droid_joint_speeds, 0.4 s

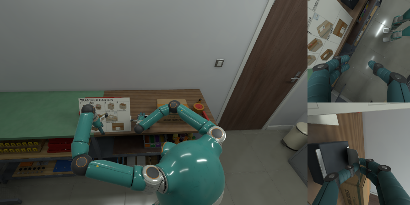R joints 107 15 -106 81 49 -102 131, 579 -51 147, 74 -57 -36, 29 -22 93, 0, tips 0 -7 145, 12 7 147, -12 6 147. L joints 94 77 -67 85 109 -90 28, 515 312 264, 12 -21 -97, -99 4 -13, 44, tips 0 31 145, 12 -30 146, -12 -30 147. Torso joints 484. Base. Camera -248 436 1135, 61 -44 -66, -56 -83 4

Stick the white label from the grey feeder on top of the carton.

[0.14, 0.26, 0.16, 0.05, 0.16, 0.15, -0.27, 1.00, 0.000, 0.000, 0.000, 0.000, 0.000, 0.000, 0.000, 0.000, 0.000, 0.15, -0.42, -0.01, -0.01, -0.08, -0.20, -0.39, 0.65, 0.000, 0.000, 0.000, 0.000, 0.000, 0.000, 0.000, 0.000, 0.000, 0.000, 0.000, 0.000, 0.000]
